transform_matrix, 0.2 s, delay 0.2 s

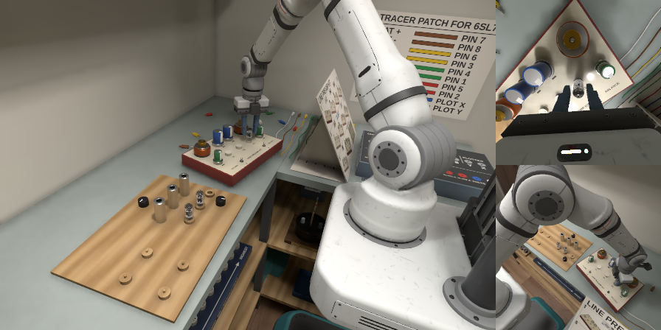R 502 -351 91, 0 0 -100, -75 -66 0, 31. Base. Camera 174 556 537, 29 -80 -52, -93 -37 6
matrix: 0.664 -0.748 -0.002 0.502 -0.748 -0.664 0.002 -0.351 -0.003 0.000 -1.000 0.091; gripper: 0.031
base: 0.000 0.000 0.000

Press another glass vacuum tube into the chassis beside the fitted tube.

matrix: 0.664 -0.748 -0.002 0.502 -0.748 -0.664 0.003 -0.351 -0.004 0.000 -1.000 0.112
